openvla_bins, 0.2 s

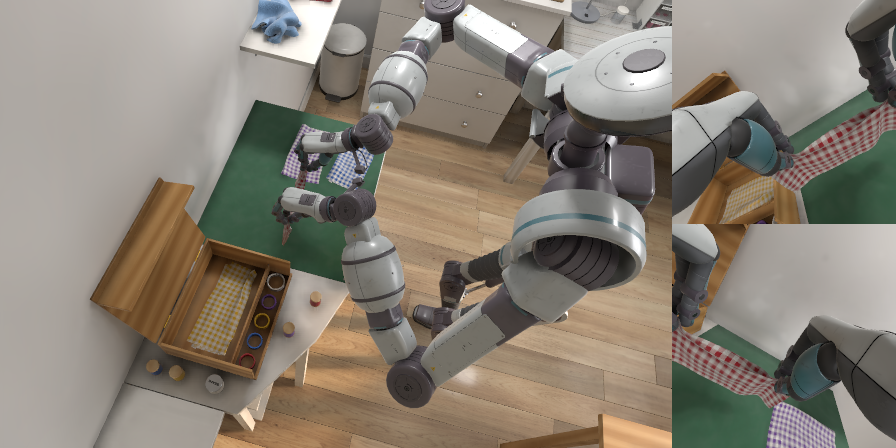R -90 -176 1385, -38 40 83, -90 -39 -22, 0, tips 20 43 154, 29 61 154, 6 60 154. L -134 -22 1293, -38 38 85, 89 41 21, 0, tips 21 -45 154, 30 -62 155, 6 -60 154. Base. Camera 1328, 9 -48 -87

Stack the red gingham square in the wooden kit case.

120 130 109 128 128 128 0 128 128 128 128 128 128 128 128 128 119 130 109 128 128 128 0 128 128 128 128 128 128 128 128 128 128 128 128
